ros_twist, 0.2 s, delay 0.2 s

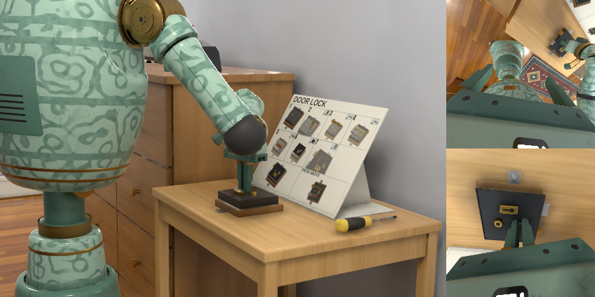R 332 -311 852, 0 0 -100, 23 97 0, 8. L 331 -19 1143, -12 -16 -98, -16 -97 18, 110. Base. Camera -1076 -1072 1237, 85 50 -18, 51 -86 1

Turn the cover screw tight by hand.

right_twist: {linear: {x: 0.000, y: 0.000, z: 0.000}, angular: {x: 0.00, y: 0.00, z: -2.06}}
right_gripper: {position: 0.000}
left_twist: {linear: {x: 0.000, y: 0.000, z: 0.000}, angular: {x: 0.00, y: 0.00, z: 0.00}}
left_gripper: {position: 0.110}
cmd_vel: {linear: {x: 0.000, y: 0.000}, angular: {z: 0.00}}
